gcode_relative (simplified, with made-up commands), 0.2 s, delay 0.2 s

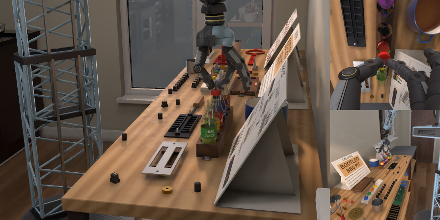R 795 182 182, 3 1 -100, 72 69 3, 5, tips 0 -17 176, 30 94 176, 0 12 177, -30 94 176. Base. Camera 1930 -724 546, -81 51 -30, 54 84 -3

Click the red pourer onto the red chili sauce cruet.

G91 G1 X-0.1 Y-0.1 Z-0.4 A0.0 B0.0 C0.0 S17.6
M100 (thumb) 0.0 -6.8 0.3
M100 (index) 0.0 9.2 -4.6
M100 (middle) 0.0 7.5 0.7
M100 (ring) 0.0 10.7 -5.6
